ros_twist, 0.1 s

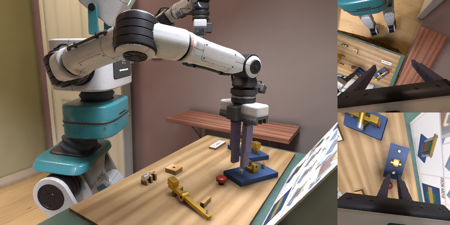R 549 -236 73, 0 0 -100, 64 -77 0, 24. L 423 124 322, 0 0 -100, 0 100 0, 128. Base. Camera 444 -926 359, -13 97 -22, 99 14 0

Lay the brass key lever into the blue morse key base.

right_twist: {linear: {x: -0.116, y: -0.139, z: 0.018}, angular: {x: 0.06, y: -0.06, z: 1.56}}
right_gripper: {position: 0.040}
left_twist: {linear: {x: 0.000, y: 0.000, z: 0.000}, angular: {x: 0.00, y: 0.00, z: 0.00}}
left_gripper: {position: 0.128}
cmd_vel: {linear: {x: 0.000, y: 0.000}, angular: {z: 0.00}}
